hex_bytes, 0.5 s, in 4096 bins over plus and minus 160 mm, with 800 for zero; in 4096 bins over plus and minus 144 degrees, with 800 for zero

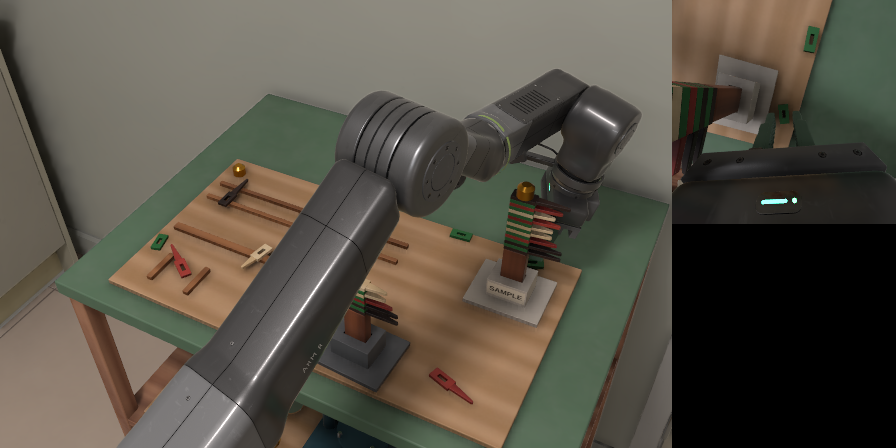R 265 784 830, -24 97 4, 17 0 99, 24. Base. Camera 1655, -3 66 75, 100 4 0

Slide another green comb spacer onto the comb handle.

7B87F790D800800800C6F800800800
